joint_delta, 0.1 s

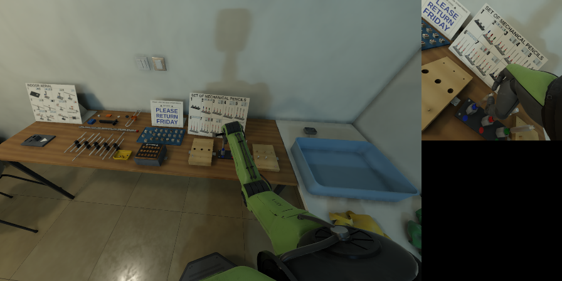R joints 33 11 75 -68 12, 675 -276 140, 8 -4 -100, 96 -26 9, 8, tips 18 30 107, 18 64 108, 6 44 72, -10 40 65. Torso joints 760. Base. Head -17 45. Camera 128 -24 737, 67 -20 -71, -29 -96 0

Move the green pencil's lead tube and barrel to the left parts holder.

R501499501498500501t500500500i500500500m500500501r500499501 B500500500
